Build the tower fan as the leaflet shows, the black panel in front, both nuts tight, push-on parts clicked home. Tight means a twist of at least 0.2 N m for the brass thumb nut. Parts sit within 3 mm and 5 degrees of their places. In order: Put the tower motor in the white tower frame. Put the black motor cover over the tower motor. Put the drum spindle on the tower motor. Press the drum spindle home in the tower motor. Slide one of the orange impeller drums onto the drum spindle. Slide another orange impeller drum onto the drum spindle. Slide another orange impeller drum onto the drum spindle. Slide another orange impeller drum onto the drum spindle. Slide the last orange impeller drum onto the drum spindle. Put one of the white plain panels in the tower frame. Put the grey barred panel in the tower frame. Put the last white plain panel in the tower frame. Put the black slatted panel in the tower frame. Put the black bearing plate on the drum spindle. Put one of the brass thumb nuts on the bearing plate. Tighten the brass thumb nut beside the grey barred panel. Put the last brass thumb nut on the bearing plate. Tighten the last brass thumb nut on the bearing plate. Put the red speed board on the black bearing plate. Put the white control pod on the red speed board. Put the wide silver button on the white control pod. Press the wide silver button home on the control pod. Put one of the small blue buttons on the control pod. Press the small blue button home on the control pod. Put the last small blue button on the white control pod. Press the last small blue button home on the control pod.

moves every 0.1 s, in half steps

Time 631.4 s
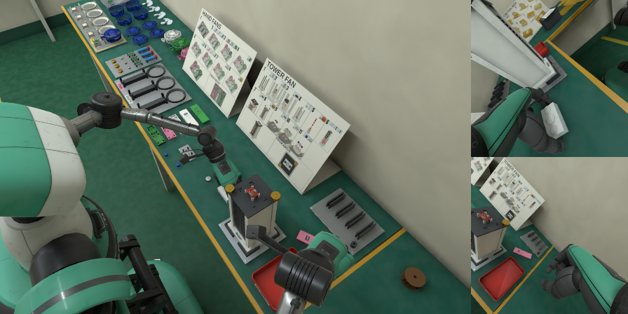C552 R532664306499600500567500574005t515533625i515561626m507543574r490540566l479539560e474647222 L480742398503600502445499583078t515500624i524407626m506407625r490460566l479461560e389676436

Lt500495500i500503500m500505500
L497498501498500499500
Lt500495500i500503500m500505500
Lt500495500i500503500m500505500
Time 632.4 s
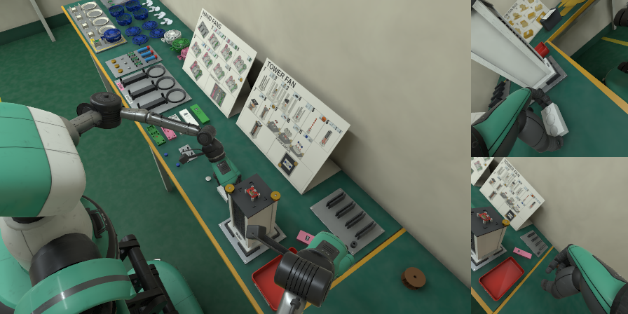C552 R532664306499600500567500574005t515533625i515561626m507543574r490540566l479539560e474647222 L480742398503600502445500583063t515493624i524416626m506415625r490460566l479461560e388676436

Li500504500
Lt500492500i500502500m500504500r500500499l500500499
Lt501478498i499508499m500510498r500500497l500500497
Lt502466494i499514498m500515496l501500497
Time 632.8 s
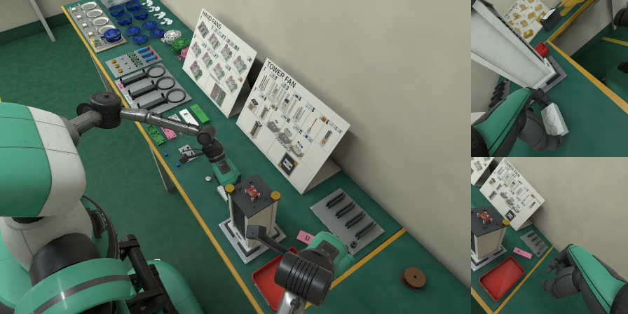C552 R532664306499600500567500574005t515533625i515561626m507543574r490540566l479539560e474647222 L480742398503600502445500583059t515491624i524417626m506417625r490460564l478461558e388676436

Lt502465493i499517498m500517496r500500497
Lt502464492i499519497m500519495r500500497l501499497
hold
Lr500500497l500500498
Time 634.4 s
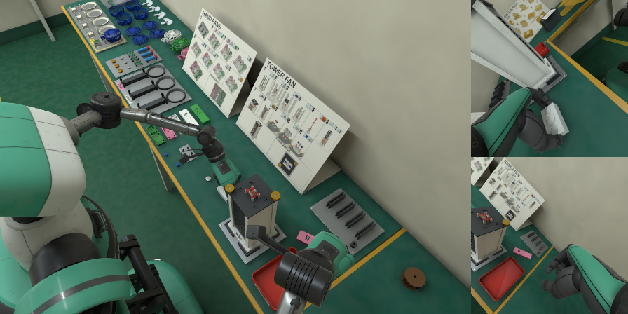C552 R532664306499600500567500574005t515533625i515561626m507543574r490540566l479539560e474647222 L480741398503600502445500583058t516490624i524418625m506418625r490459558l479460553e388676436

L498462499
L499444502
L497434501
L500420496
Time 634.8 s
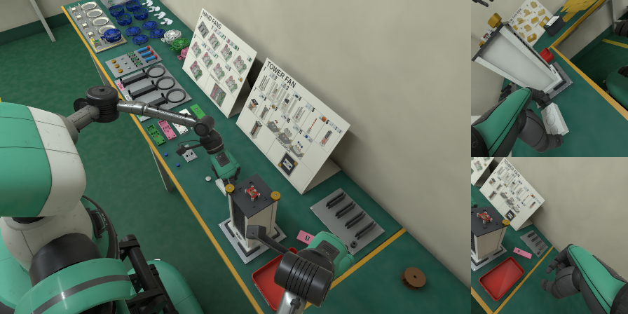C552 R532664306499600500567500574005t515533625i515561626m507543574r490540566l479539560e474647222 L480729398503600502445500583058t516490624i524418625m506418625r490459558l479460553e387671438

L503412492
L507404490e512460508
L509400487
L508398484
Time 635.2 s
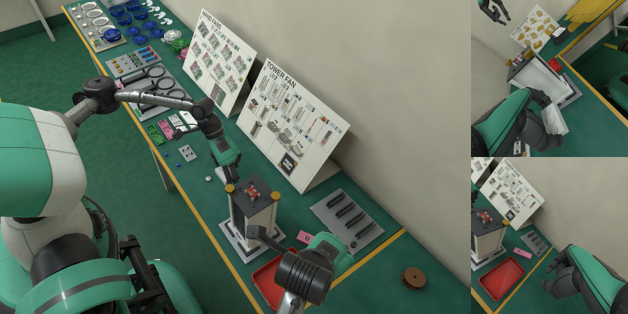C552 R532664306499600500567500574005t515533625i515561626m507543574r490540566l479539560e474647222 L481708396503600502445500583058t516490624i524418625m506418625r490459558l479460553e389663440

L508398484
L508400484
L509400482e525456495
L510400480e526452493
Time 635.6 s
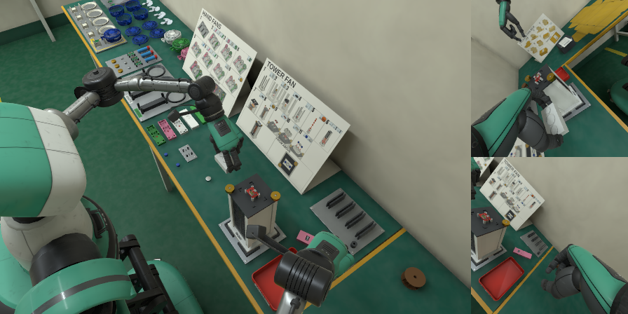C552 R532664306499600500567500574005t515533625i515561626m507543574r490540566l479539560e474647222 L483686392503600502445500583058t516490624i524418625m506418625r490459558l479460553e393655440

L513402475
L522416459
L533432441
L543464426
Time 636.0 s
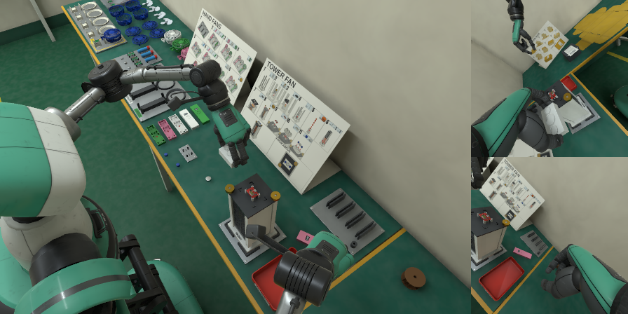C552 R532664306499600500567501574005t515533625i515561626m507543574r490540566l479539560e474647222 L489670382503600502445500583058t516490624i524418625m506418625r490459558l479460553e403647435

L549492417e562482459
L550510415500500500500e560488455
L548516419e556496453
L536526440e539504466
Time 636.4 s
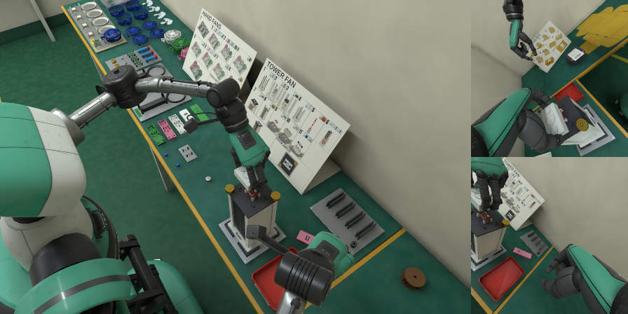C552 R532664306499600500567500574005t515533625i515561626m507543574r490540566l479539560e474647222 L500672365502600502445499583058t516490624i524418625m506418625r490459558l479460553e416644426

L521530464
L509520487
L502506497
hold
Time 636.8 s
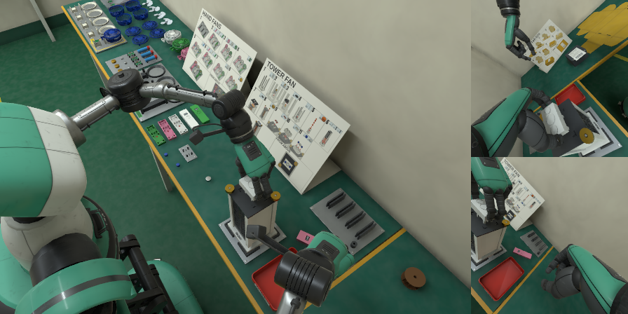C552 R532664306499600500567500574005t515533625i515561626m507543574r490540566l479539560e474647222 L502675362503600502445500583058t516490624i524418625m506418625r490459558l479460553e419645423

hold
hold
L501514503500502500500
L500526507500504500500
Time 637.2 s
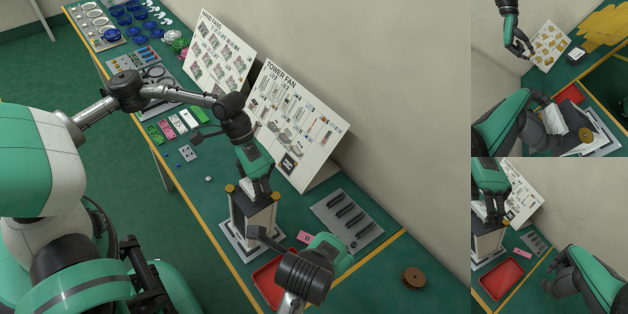C552 R532664306499600500567500574005t515533625i515561626m507543574r490540566l479539560e474647222 L502678362503600502446500584058t516490624i524418625m506418625r490459558l479460553e419646423

L501520506
hold
hold
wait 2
L499502502
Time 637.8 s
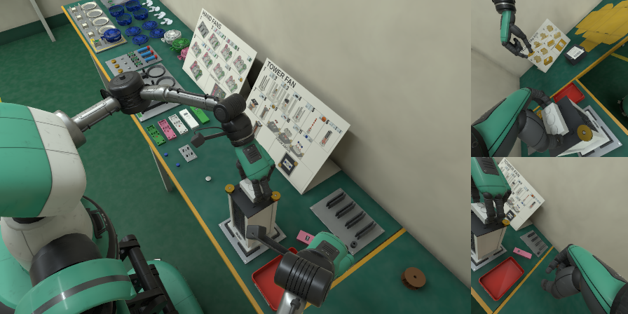C552 R532664306499600500567500574005t515533625i515561626m507543574r490540566l479539560e474647222 L502679362503600502446500584058t516490624i524418625m506418625r490459558l479460553e419648423

L497506501
L498510499
L501510498
L500510500
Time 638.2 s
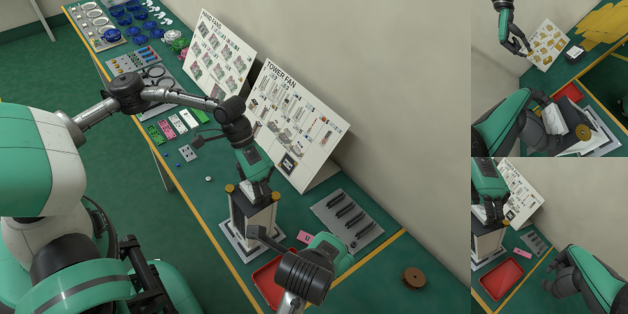C552 R532664306499600500567500574005t515533625i515561626m507543574r490540566l479539560e474647222 L502681362503600502446500584058t516490624i524418625m506418625r490459558l479460553e419649423

L500512500
L500512500
L498510499
L498510499
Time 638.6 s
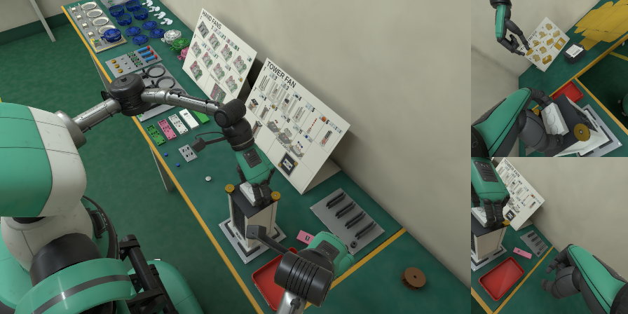C552 R532664306499600500567500574005t515533625i515561626m507543574r490540566l479539560e474647222 L502683362503600502446500584058t516490624i524418625m506418625r490459558l479460553e419650424

L499512502
L499516502
L500520500
L500524500
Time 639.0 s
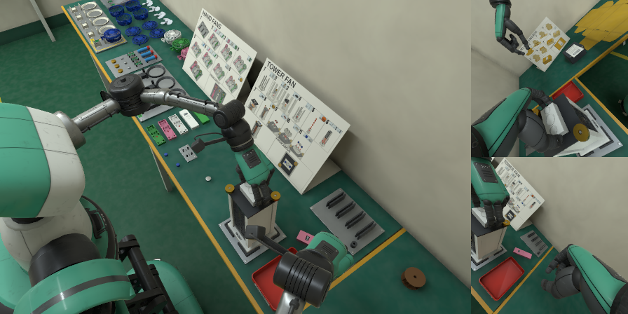C552 R531664306500600500567500574005t515533625i515561626m507543574r490540566l479539560e474647222 L502684362504600502446500584058t516491624i524418625m506418625r490459558l479460553e418650424

L499528502
L501530503
hold
hold
hold
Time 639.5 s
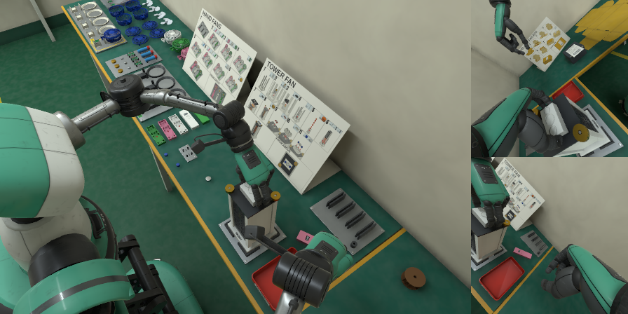C552 R531664306500600500567500574005t515533625i515561626m507543574r490540566l479539560e474647222 L502684362504600502446501584058t515491624i524419625m506418625r490459558l479460553e418651424

L499514502t502474496i499512499m500512498
L499502502t500492500i500504500m500504500
L499498502t500501500i500499500m500499500
L499498502t500501500i500499500
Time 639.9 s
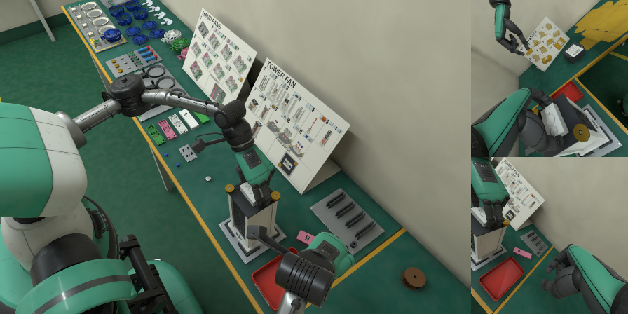C552 R532664306499600500567501574005t515533625i515561626m507543574r490540566l479539560e474647222 L502684362503600502446500584062t516493624i524417625m506417625r490459558l479460553e419651424

L497494501t500501500i500498500m500499500
L497488501t500502500i500498500m500498500
L497468501t500505500i500495500m500494500r500500502l500500501e501478498
L500452500t500505500i500493500m500491500l500500503
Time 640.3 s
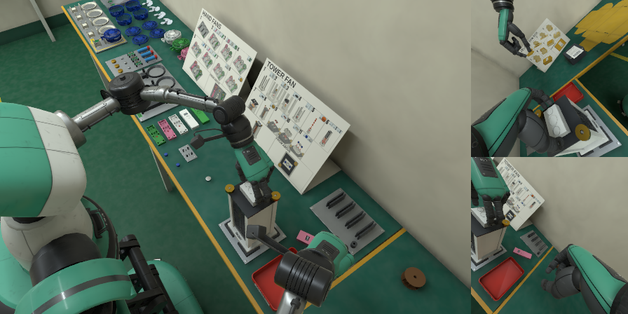C552 R532664306499600500567500574005t515533625i515561626m507543574r490540566l479539560e474647222 L501679363503600502446500584070t516497624i524412625m506412625r490459559l478460554e418649424

L500446500i500495500m500494500
L498452499t499500500i500498500m500499500r500500502l500500503
L500468500
Lr500500502l500500502
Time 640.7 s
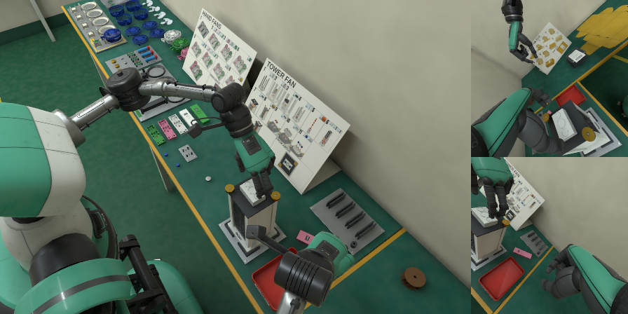C552 R532664306499600500567500574005t515533625i515561626m507543574r490540566l479539560e474647222 L502671362503600502446500584074t515498624i524409625m506409625r490459562l478460557e419644422

Lr500500502
Lr500500502
Lr500500502l501500501
Lt500501500i499498500m500506499
Lt500506501i496493501m499525491r500501501
Lt500511500i493489500m499540473r500501501l500501501
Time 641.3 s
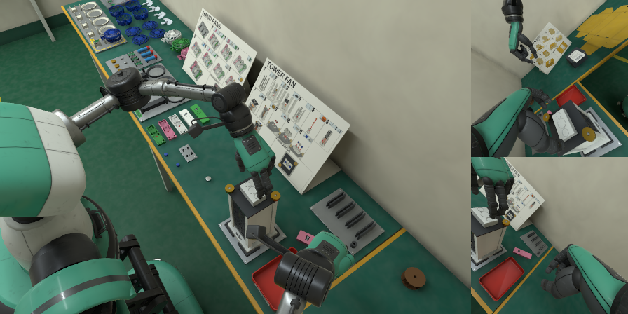C552 R532664306499600500567500574005t515533625i515561626m507543574r490540566l479539560e474647222 L502671362503600502446500584073t515500625i522405626m506419622r490459565l479460559e419644422

Lt500512498i493490498m500536458
Li496494498m501520466r500500501
Li498497499
Lm501502493
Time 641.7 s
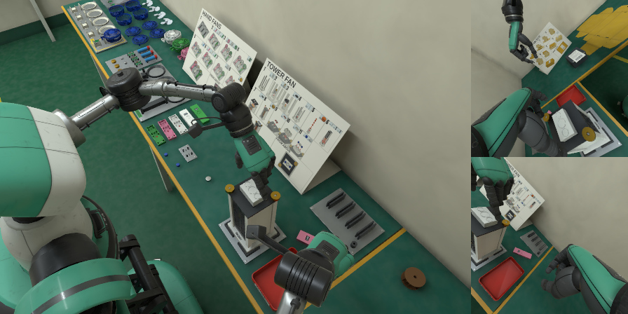C552 R532664306499600500567500574005t515533625i515561626m507543574r490540566l479539560e474647222 L502671362503600502446500584071t515512623i516394624m506456580r490460566l478461560e419644422

Lm500500494
Lm500500496
hold
hold
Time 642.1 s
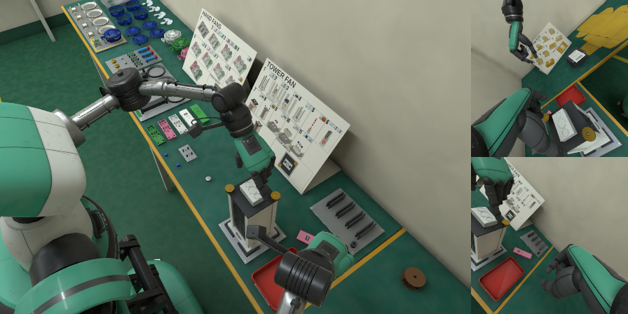C552 R532664306499600500567500574005t515533625i515561626m507543574r490540566l479539560e474647222 L502671362503600502446500584072t515512623i515394624m506456575r490460566l478461560e419644422

L481496526500486500500t501489502i500504502
L461494553500472500500t501483502i500510502
L452494567498464499500t500484501i500512501e430492557
L451498566497464501500t500488500i500513500e426492552
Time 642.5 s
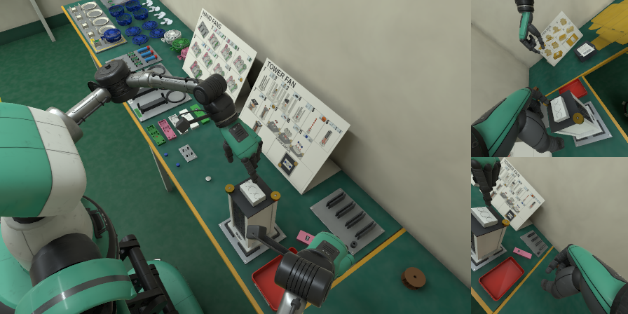C552 R532664306499600500567500574005t515533625i515561626m507543574r490540566l479539560e474647222 L494670373503600502430501571048t515495625i515407626m506456575r490460566l478461560e410643431

L452504564499464502500t500488500i500511500e426496545
L457510560499462502500t500486500i500512500e431498537
L460518558499462502500t500487500i500512500
L463526554499462502500t500490500i500512500
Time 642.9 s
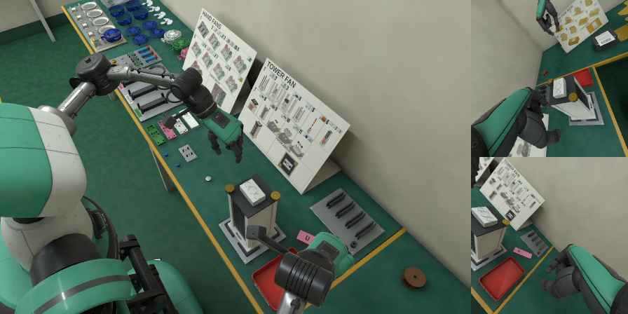C552 R532664306499600500567500574005t515533625i515561626m507543574r490540566l479539560e474647222 L484673386502600501413501549025t515479625i515423626m506456575r490460566l478461560e394643439

L464534553499462502500t500502500i500501500
L464542548500462500500t500493498i500509498m500500498r500500499l500500499
L467550543500464500500t500499500i500503500m500500499r499500500l501500500
L472558539502464501500t500498500i500504500m500500501
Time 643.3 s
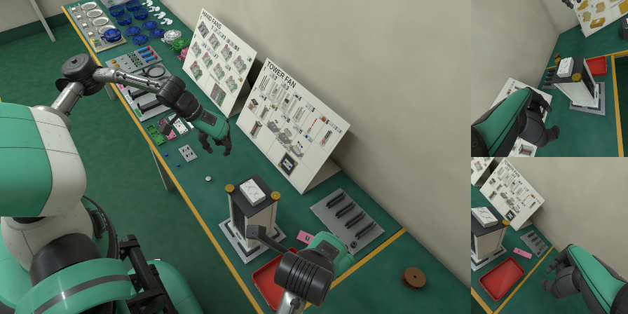C552 R532664306499600500567500574005t515533625i515561626m507543574r490540566l479539560e474647222 L477683396501600501403501523018t515476624i515429625m506456573r490460566l479461559e381646443

L476564537499462502500t500494499i500506499m500500501
L476568537499462502500t501480495i502520495m500500497r500500497l500500498e463514505
L476570534500462500500t500499500i500501500m500500499r501500500l500500499
L476570534500462500500t500508502i499493502m500500501l500500501
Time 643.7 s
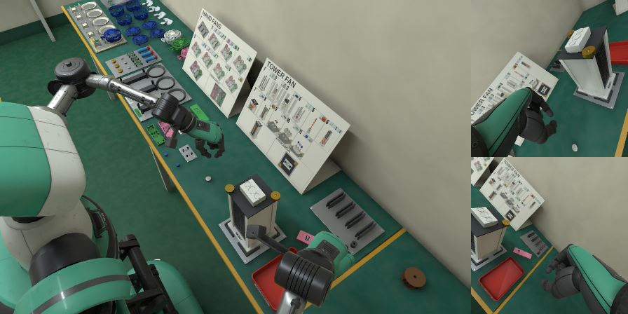C552 R532664306499600500567500574005t515533625i515561626m507543574r490540566l479539560e474647222 L471698404501600500400501494005t515467623i516438624m506457573r490460565l479461559e373650444

L474572533500462500500l500500501
L476570534500462500500
L476572534500462500500
L476572534500462500500
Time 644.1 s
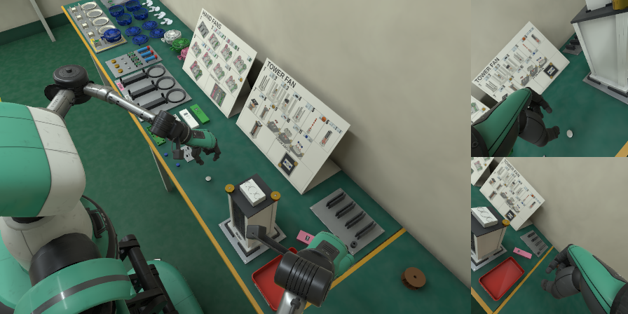C552 R532664306499600500567501574005t515533625i515561626m507543574r490540566l479539560e474647222 L466714411500600500406500466017t515476625i515431625m506456574r491460566l478461559e368656444

L476574534500464500500
L477572533500466500500e494520498
L482568524500476500500e499518497
L491556513500486500500e504518498
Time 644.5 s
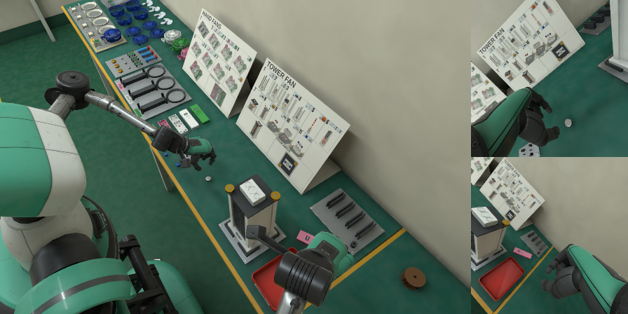C552 R532664306499600500567500574005t515533625i515561626m507543574r490540566l479539560e474647222 L462729417500600499415500447017t515476625i515431625m506456574r491460566l478461559e367661444

L498532503
L500512500
hold
hold
hold
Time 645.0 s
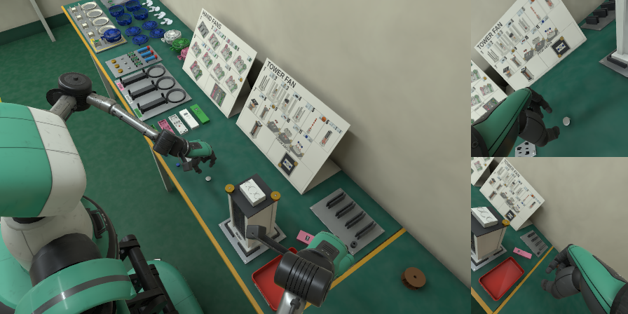C552 R532664306499600500567500574005t515533625i515561626m507543574r490540566l479539560e474647222 L462731417500600500416500446017t515476625i515431625m506456574r491460566l478461559e367662443

L505520489
L509542479
L506548483502500501500
L504540491
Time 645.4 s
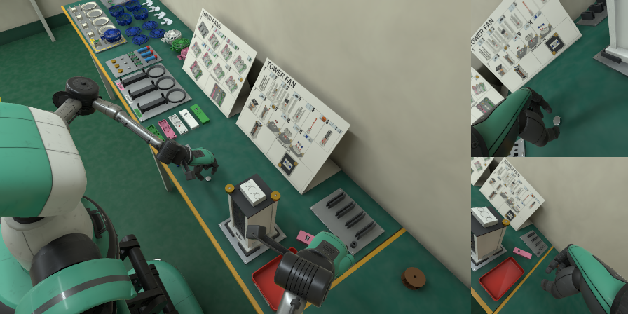C552 R532664306499600500567501574005t515533625i515561626m507543574r490540566l479539560e474647222 L463739414500600500416500446017t515476625i515431625m506456574r491460566l478461559e371666443

L500524496
hold
hold
hold
L500502500
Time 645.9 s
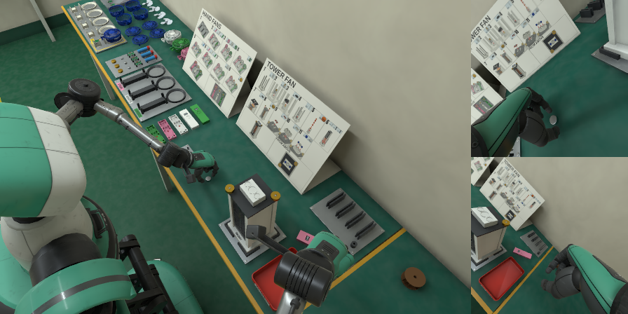C552 R532664306499600500567500574005t515533625i515561626m507543574r490540566l479539560e474647222 L463741414500600500416500446017t515476625i515431625m506456574r491460566l478461559e372667442

L500506500
L500510500
L500512500
L502512501498498499500
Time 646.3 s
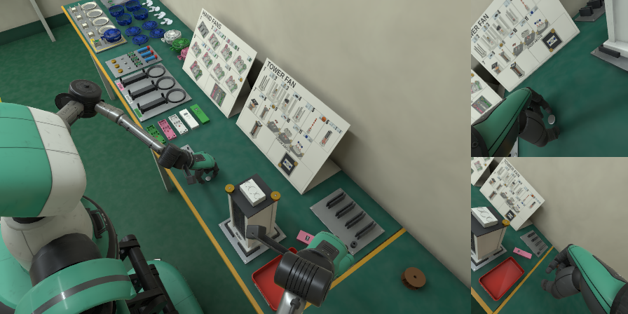C552 R532664306499600500567500574005t515533625i515561626m507543574r490540566l479539560e474647222 L463743414500600500416500446018t515476625i515431625m506456574r491460566l478461559e372668442

L500500500500500500500
hold
Lt500499500
hold
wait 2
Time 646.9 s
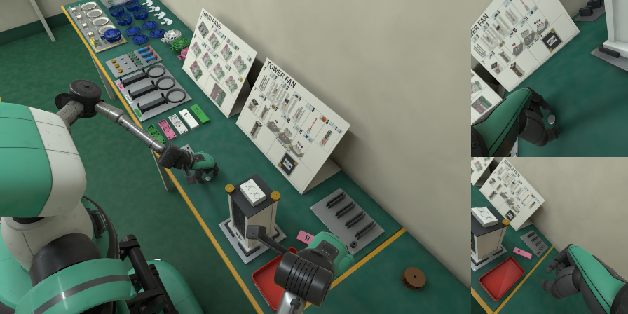C552 R532664306499600500567500574005t515533625i515561626m507543574r490540566l479539560e474647222 L463743413500600500416500446017t515476625i515431625m506456574r491460566l478461559e372668442

L501500503500498500500t500497500i500502500
L500500504t500494500i500505500
hold
L499500502498500499500t500494500i500505500
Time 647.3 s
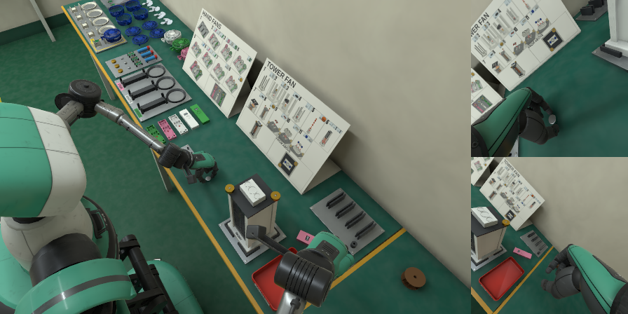C552 R532664306499600500567500574005t515533625i515561626m507543574r490540566l479539560e474647222 L463743414500600500416500445011t515471625i515435625m506457574r491460566l478461559e372668442

Lt500495500i500505500
L500500500t500495500i501505500
Li500501500
Lt500495498i500505498m500500499
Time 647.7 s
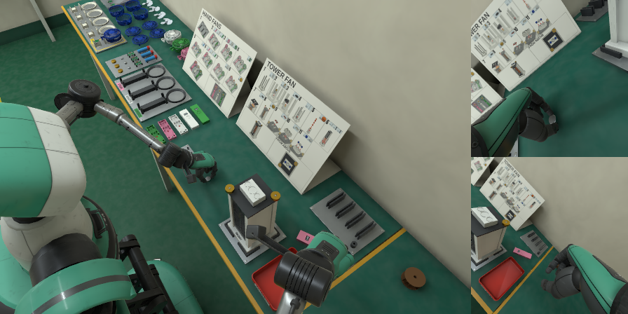C552 R532664306499600500567500574005t515533625i515561626m507543574r490540566l479539560e474647222 L463743414500600499416500445007t515469625i515437626m506456574r491460566l478461559e372668442

Lt501492497i501508497m500500497r500500497l501500497
hold
Lt500491498m500500497r500500497
Lm500500497r500500497l500500498
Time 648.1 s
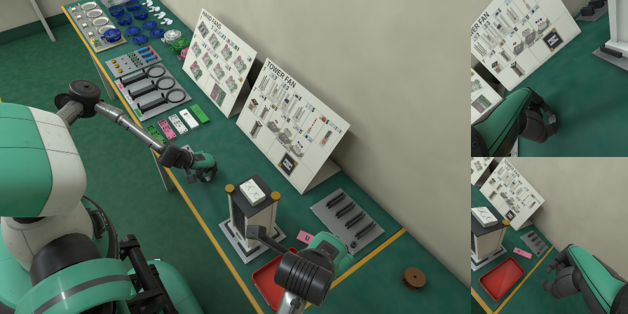C552 R532664306499600500567500574005t515533625i515561626m507543574r490540566l479539560e474647222 L463743414500600499416500445006t515468624i516439625m506456571r491460563l479461557e372668442

Lt501492498m500500497l500500498
hold
hold
hold
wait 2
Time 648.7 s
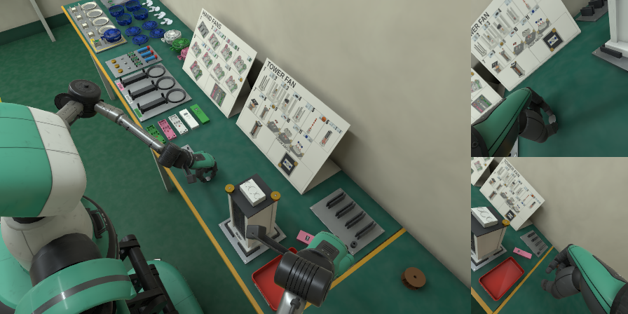C552 R532664306499600500567500574005t515533625i515561626m507543574r490540566l479539560e474647222 L463743414500600499416500445006t515468624i516439625m507456568r491460561l479461555e372668442

hold
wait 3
L500480500
L499460502
L499442502
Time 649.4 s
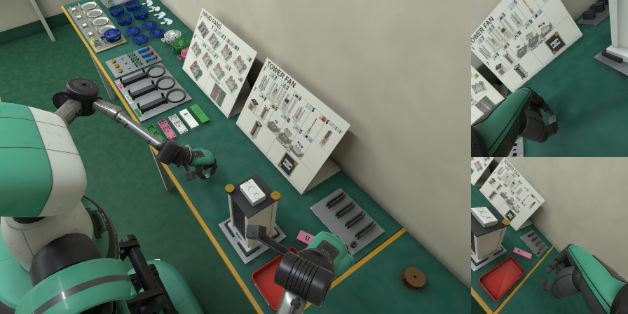C552 R532664306499600500567500574005t515533625i515561626m507543574r490540566l479539560e474647222 L463738414500600499416500445006t515468624i516439625m507456568r491460561l479461555e371667442

L499430497
L508418488
L518410476e524468504
L527408462e545468500
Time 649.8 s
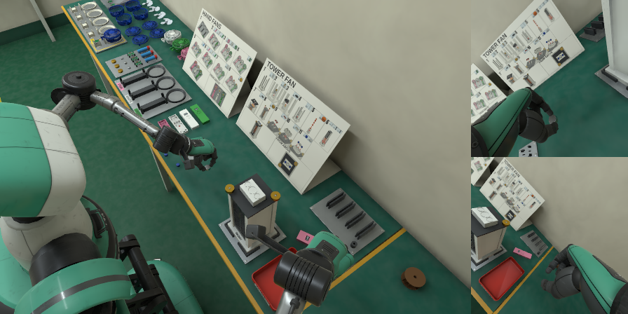C552 R532664306499600500567500574005t515533625i515561626m507543574r490540566l479539560e474647222 L465719411501600500416500445006t516468624i516439625m507456568r491460561l479461555e372661443

L532410454e557472496
L534412451e565472492
L535410449
L535410449
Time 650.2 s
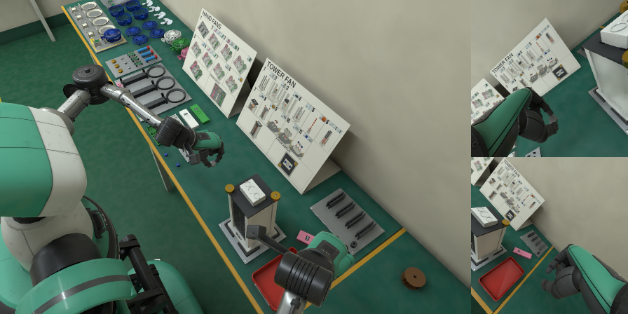C552 R532664306499600500567500574005t515533625i515561626m507543574r490540566l479539560e474647222 L473700400500600500416500445006t516468624i516439625m507456568r491460561l479461555e384655442

L535410449
L536410452
L534412451
L534412451e562454466
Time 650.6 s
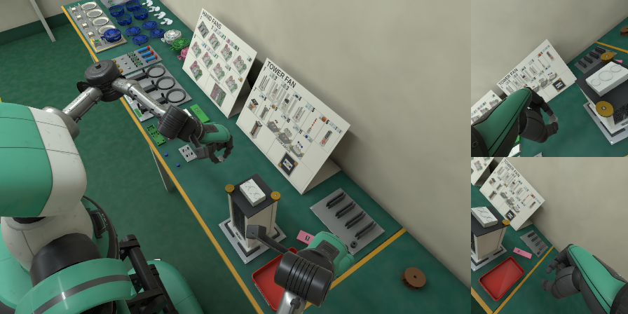C552 R532664306499600500567501574005t515533625i515561626m507543574r490540566l479539560e474647222 L481681390500600500416500445006t516468624i516439625m507456568r491460561l479461555e399648437

L535410449e560448462
L535410449
L536418447
L545444438
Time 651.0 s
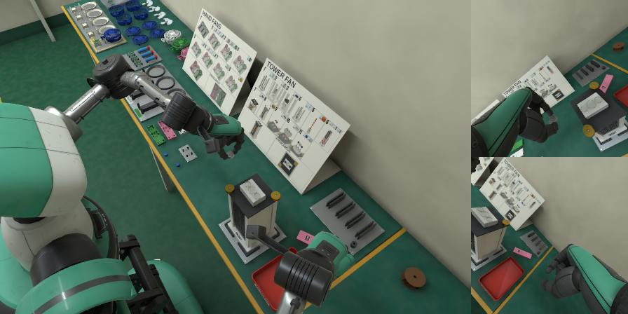C552 R532664306500600500567500574005t515533625i515561626m507543574r490540566l479539560e474647222 L489663379500600500416500445006t516468624i516439625m507456568r491460561l479461555e412637428

L550480430
L551524433
L545556441e545514453
L532564458e529520469
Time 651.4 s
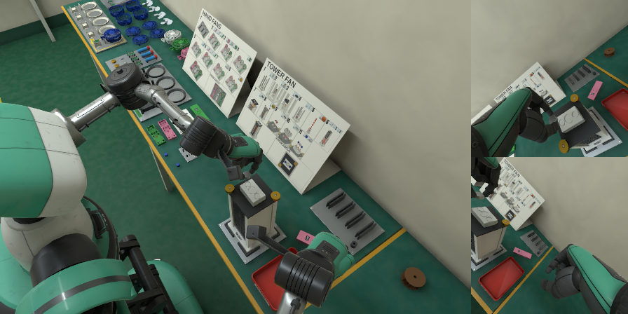C552 R532664306499600500567500574005t515533625i515561626m507543574r490540566l479539560e474647222 L500669365499600500416500445006t516468624i516439625m507456568r491460561l479461555e424637416

L518554476e514516485
L505532492e505510496
L499510497e504508498
Le499502502
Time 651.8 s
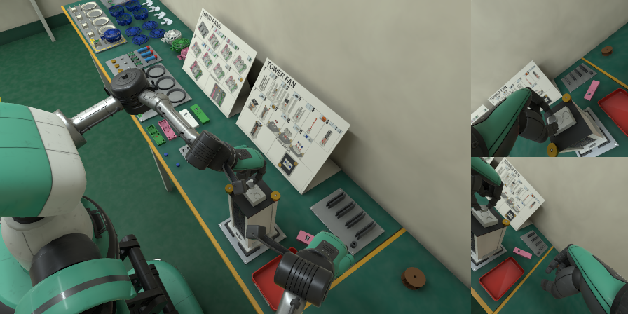C552 R532664306499600500567501574005t515533625i515561626m507543574r490540566l479539560e474647222 L501675363500600500416500445006t516468624i516439625m507456568r491460561l479461555e426639414

L500500500
hold
hold
hold
L504508500
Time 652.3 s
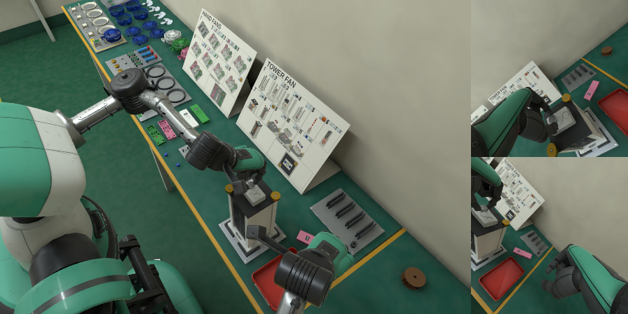C552 R532664306499600500567501574005t515533625i515561626m507543574r490540566l479539560e474647222 L501675363500600500416500445006t516468624i516439625m507456568r491460561l479461555e426639414

L507516500
L506514502
hold
L500500500
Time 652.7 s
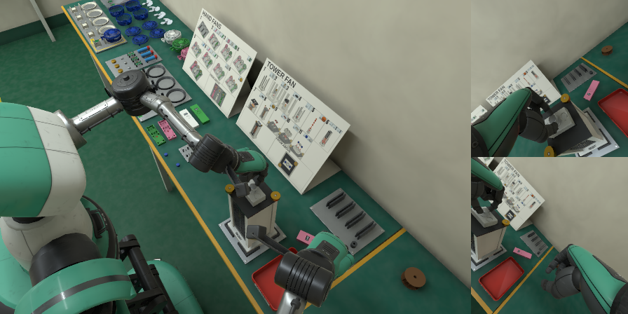C552 R532664306499600500567500574005t515533625i515561626m507543574r490540566l479539560e474647222 L502678363500600500416500445006t516468624i516439625m507456568r491460561l479461555e426640414

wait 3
L498502499
L498506499
L498508499
L498508499
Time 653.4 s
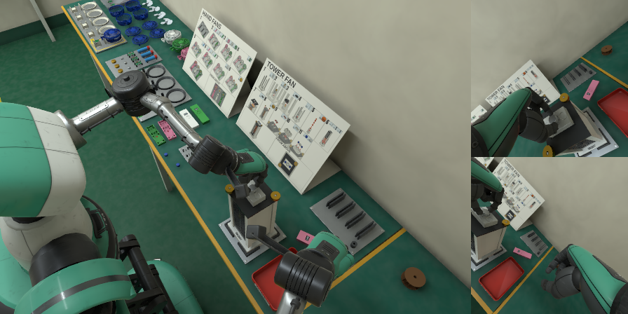C552 R532664306499600500567500574005t515533625i515561626m507543574r490540566l479539560e474647222 L502679363500600500416500445006t516468624i516439625m507456568r491460561l479461555e426641414

L498506499
L500506500
hold
L500500500
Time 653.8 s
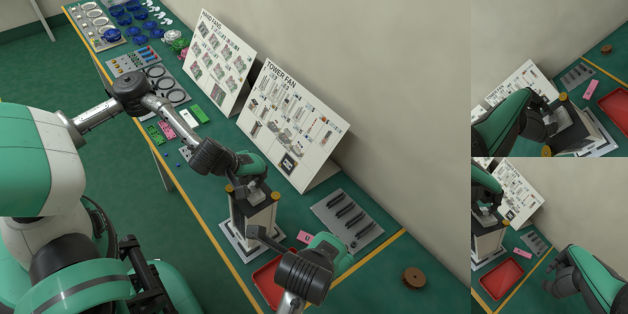C552 R532664306499600500567500574005t515533625i515561626m507543574r490540566l479539560e474647222 L502680363500600500416500445006t516468624i516438625m507456568r491460561l479461555e426641414

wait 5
L500498500t501493498i501506498
Lt500497499i500503499
L498496499t500501500i500499500
L498494499t500501500
